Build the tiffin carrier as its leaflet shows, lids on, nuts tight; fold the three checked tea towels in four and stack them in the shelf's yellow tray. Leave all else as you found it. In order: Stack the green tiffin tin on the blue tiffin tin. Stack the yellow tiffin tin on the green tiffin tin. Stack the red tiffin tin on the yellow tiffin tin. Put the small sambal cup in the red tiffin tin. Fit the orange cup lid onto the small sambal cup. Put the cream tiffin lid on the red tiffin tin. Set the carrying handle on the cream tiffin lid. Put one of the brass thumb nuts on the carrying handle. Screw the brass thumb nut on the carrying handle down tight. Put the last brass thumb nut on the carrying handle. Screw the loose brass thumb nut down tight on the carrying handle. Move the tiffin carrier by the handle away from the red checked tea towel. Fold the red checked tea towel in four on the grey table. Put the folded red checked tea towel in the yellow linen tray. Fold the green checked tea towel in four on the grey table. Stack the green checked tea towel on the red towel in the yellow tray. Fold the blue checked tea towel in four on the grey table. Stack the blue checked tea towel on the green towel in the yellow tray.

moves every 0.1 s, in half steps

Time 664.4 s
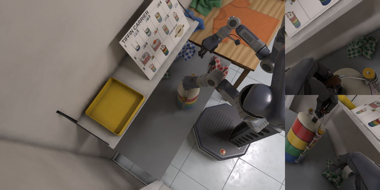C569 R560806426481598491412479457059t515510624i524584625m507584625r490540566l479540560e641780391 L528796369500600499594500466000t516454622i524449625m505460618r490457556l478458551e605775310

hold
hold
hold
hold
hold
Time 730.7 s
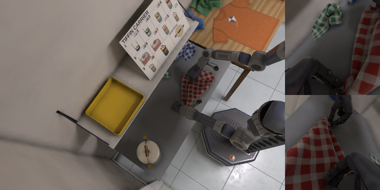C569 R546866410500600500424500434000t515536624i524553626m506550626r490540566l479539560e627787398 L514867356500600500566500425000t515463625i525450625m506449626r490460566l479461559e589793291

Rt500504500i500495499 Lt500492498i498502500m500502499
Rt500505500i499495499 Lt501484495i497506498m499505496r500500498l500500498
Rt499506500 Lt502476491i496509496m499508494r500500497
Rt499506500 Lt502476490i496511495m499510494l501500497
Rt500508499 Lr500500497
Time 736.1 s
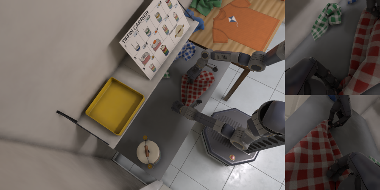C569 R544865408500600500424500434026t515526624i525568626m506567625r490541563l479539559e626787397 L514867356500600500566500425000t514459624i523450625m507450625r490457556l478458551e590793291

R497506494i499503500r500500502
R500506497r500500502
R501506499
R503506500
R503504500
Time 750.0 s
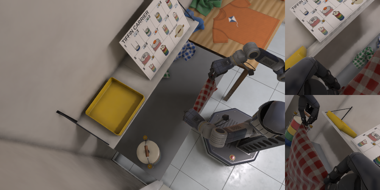C569 R561787377467594490410466474000t515539626i525548625m507552626r490543556l478542551e662793381 L524786322478594525562534429000t513458624i522451625m507449625r490457556l478458551e607792305

hold
hold
hold
hold
hold
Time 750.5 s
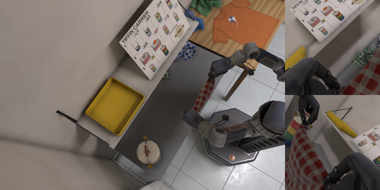C569 R561787377467594490410466474000t515539626i525548625m507552626r490543556l478542551e662793381 L524786322478594525562534429000t513458624i522451625m507449625r490457556l478458551e607792305

hold
hold
hold
hold
hold
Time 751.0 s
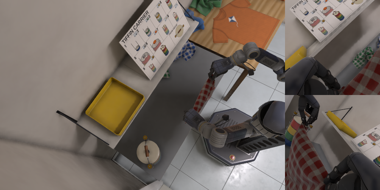C569 R561787377467594490410466474000t515539626i525548625m507552626r490543556l478542551e662793381 L524786322478594525562534429000t513458624i522451625m507449625r490457556l478458551e607792305

hold
hold
hold
hold
hold
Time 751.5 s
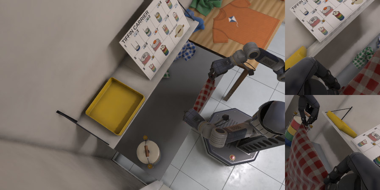C569 R561787377467594490410466474000t515539626i525548625m507552626r490543556l478542551e662793381 L524786322478594525562534429000t513458624i522451625m507449625r490457556l478458551e607792305

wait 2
R500498500 L500498500
R490498504501500499500 L490498504
R477498507 L477500507
R460498512500500497500 L460500512499500499500
R447498516500500497500 L447498513
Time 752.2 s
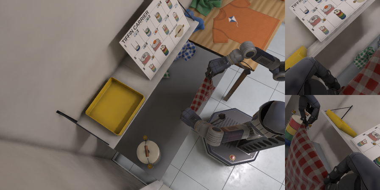C569 R556787379469594491409467473000t515539626i525548625m507552626r490543556l478542551e655793383 L518786324478594525562533429000t513458624i522451625m507449625r490457556l478458551e602793300

R442498517502502496500 L441498515497500497500
R442498517 L441500518
R442496517501500499500 L444498518497500500500
R444496518501500499500 L445498517497500500500
R445496520502500496500 L444498518497500497500
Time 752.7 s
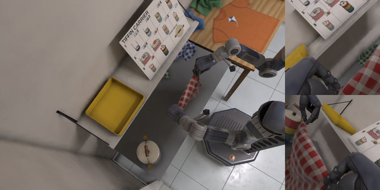C569 R539786384472596492408471473000t515539626i525548625m507552626r490543556l478542551e638791389 L502786328481596522563529428000t513458624i522451625m507449625r490457556l478458551e585792288

R444496518 L444498518
R442496520501500499500 L442500517497498500500
R447498518503502497500 L445500517497498500500e445480477
R464506511502502496500 L464506511497500500500
R484516503 L486516502499500499500
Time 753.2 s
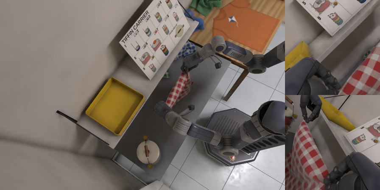C569 R524787389476597493407475473000t515539626i525548625m507552626r490543556l478542551e624787393 L486787333483597519564526427000t513458624i522451625m507449625r490457556l478458551e570788282

R504522496501500499500 L504522496497500497500
R516526491503500497500 L515526492
R519530491502500496500 L519530491497500500500
R519532491 L520532490496500498500
R519534488502500496500 L519532488494500497500
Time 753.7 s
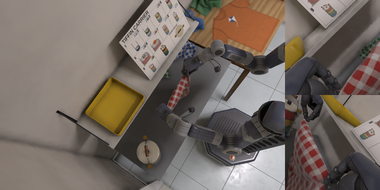C569 R527795387479598494406478473000t515539625i525548625m507552626r490543556l478542551e628788392 L489795331485597517564523427000t513458624i522451625m507449625r490457556l478458551e575790284

R522536486502500496500 L522534488496500496500
R526540484500500494500 L526538484496500496500
R529540485502500493500 L529540482494500497500
R531540483503500494500 L531540483494500497500
R529538482502500496500 L529538485496500496500
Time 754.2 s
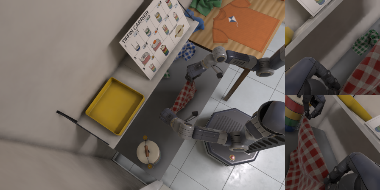C569 R533806382484599496405484473000t515539625i525548625m507552626r490543556l478542551e636791389 L496806326489599513565517426000t513458624i522451625m507449625r490457556l478458551e585792288

R519524488500500497500 L518522490497500497500
L507506496
L503500500
hold
R503498500
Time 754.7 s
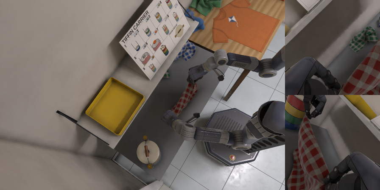C569 R535809381485599496405485473000t515539625i525548625m507552626r490543556l478542551e638792388 L498809325490599511565515425000t513458624i522451625m507449625r490457556l478458551e588793289

hold
hold
R504498502 L503496500
hold
hold
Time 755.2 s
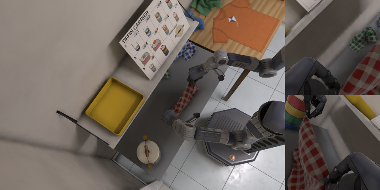C569 R536809381485599496405485473000t515539625i525548625m507552626r490543556l478542551e638792388 L498809325490599511565515425000t513458624i522451625m507449625r490457556l478458551e587792289

hold
R516518491500500497500 L515518492499500499500
R528536483502500493500 L528536483496500496500
R532542479502500493500 L534542481494500497500
R531542480503500494500 L532542482494500497500
